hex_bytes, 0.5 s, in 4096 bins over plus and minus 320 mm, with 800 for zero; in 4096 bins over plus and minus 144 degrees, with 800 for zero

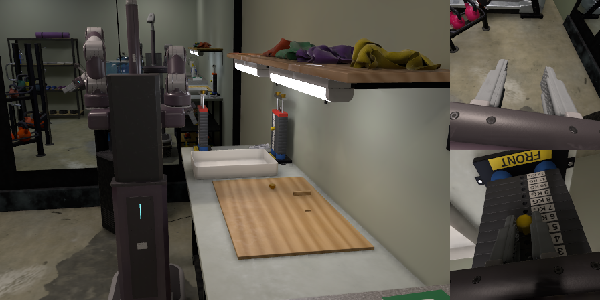R -185 468 2396, 41 91 5, -15 2 99, 20. L -897 260 2268, -87 48 10, 13 2 99, 46. Base. Camera 662, 0 26 97, 100 0 0

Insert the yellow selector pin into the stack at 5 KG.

7F2802806800800800FC5800800804800800800816800800800
